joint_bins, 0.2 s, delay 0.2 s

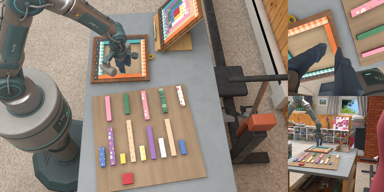R joints -31 26 120 1 33 -128, 425 242 95, 1 1 -100, -36 -93 -1, 28. Torso joints 220. Base. Camera 693 -458 1163, -12 47 -88, 98 18 -4

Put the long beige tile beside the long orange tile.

149 127 130 126 129 134 80 128 128 128 128
